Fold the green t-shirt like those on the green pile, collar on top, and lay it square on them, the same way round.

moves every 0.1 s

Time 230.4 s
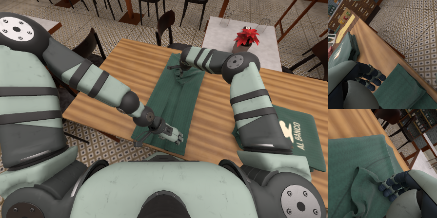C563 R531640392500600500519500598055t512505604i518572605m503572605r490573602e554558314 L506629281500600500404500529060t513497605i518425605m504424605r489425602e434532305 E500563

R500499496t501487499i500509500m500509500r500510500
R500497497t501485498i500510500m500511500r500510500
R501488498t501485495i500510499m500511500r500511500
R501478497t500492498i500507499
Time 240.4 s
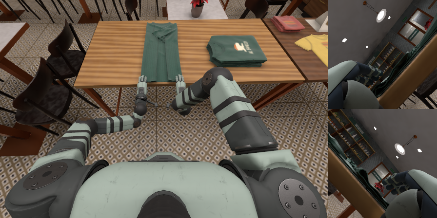C563 R523646373498564577499423564080t513490603i518589604m503589605r490590603e542572313 L471648373499565576501576435080t512511603i518412605m504410605r490410602e418616289 E500563

R501508509 L500507507
R501506508 L500507506
R501503505 L500504504
hold
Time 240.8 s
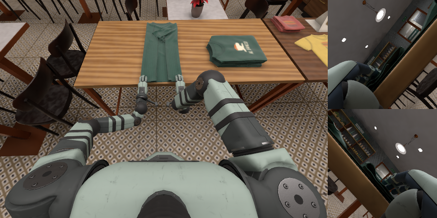C563 R524649377499564577498423564080t513490603i518589604m503589605r490590603e538573312 L471651376499565576501576435080t512511603i518412605m504410605r490410602e420616290 E500563

R500499499
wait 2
L501499499
hold
L502498499
hold
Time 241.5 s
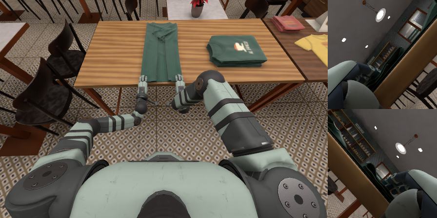C563 R524649377499564577498423564080t513490603i518589604m503589605r490590603e537573312 L471651376499565576501576435080t512511603i518412605m504410605r490410602e420616290 E500563

hold
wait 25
R501501499 L501501499
R501503499 L501503499
hold
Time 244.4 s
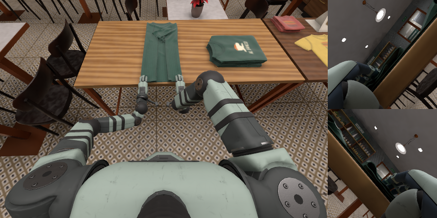C563 R524650377499564577498423564080t513490603i518589604m503589605r490590603e537574312 L472651376499565576501576435080t512511603i518412605m504410605r490410602e421616290 E500563

R500501498
hold
hold
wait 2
L499499499
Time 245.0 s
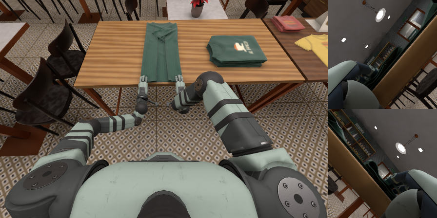C563 R524651377499564577498423564080t513490603i518589604m503589605r490590603e537575312 L472652376499565576501576435080t512511603i518412605m504410605r490410602e421616290 E500563

hold
hold
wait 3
R500500499 L501501499
R500501499 L501502499
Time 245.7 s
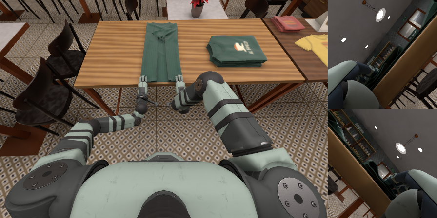C563 R524651377499564577498423564080t513490603i518589604m503589605r490590603e537575312 L471652376499565576501576435080t512511603i518412605m504410605r490410602e420616290 E500563

hold
R501500499
hold
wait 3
L500500499
